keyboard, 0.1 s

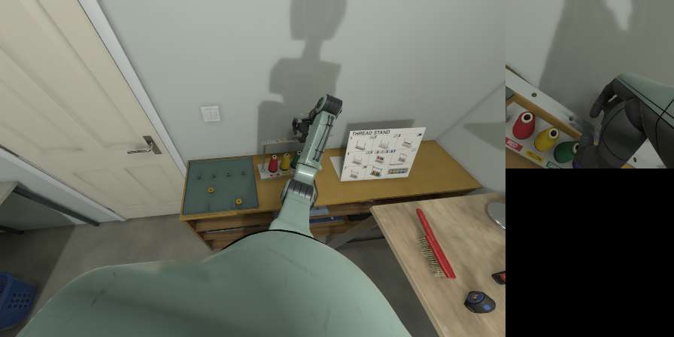R 228 597 635, -2 100 -9, -20 9 98, 17, tips 22 30 129, 23 80 131, 8 52 82, -13 50 73. Base. Head 24 54. Camera 865, 0 81 59, 100 0 0

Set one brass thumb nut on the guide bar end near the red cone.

> a2 r10 z4 thumb 0 1 0 middle 0 0 2 ring 0 0 1
